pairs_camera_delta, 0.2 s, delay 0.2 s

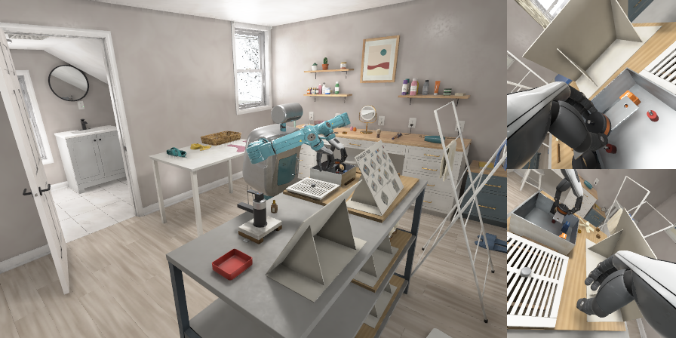R 370 -4 1463, 4 95 32, 92 -16 36, 27, tips 15 26 125, 21 68 126, 5 68 126. L 529 -56 1770, 4 95 32, -75 -18 64, 38, tips 15 -19 124, 21 -72 125, 4 -72 125. Base. Camera 665, -4 -95 -32

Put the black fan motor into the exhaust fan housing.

R: position x=+0 y=+0 z=+0 rotation rx=+0.0 ry=+0.0 rz=-0.1 thumb thumb_x=+0 thumb_y=+0 thumb_z=+0 index index_x=+0 index_y=-1 index_z=+0 middle middle_x=+0 middle_y=+0 middle_z=+0 | L: position x=-24 y=+39 z=+0 rotation rx=-0.1 ry=+0.0 rz=+0.2 grip=-15 thumb thumb_x=+2 thumb_y=-26 thumb_z=-7 index index_x=+0 index_y=+16 index_z=-4 middle middle_x=+0 middle_y=+10 middle_z=-3
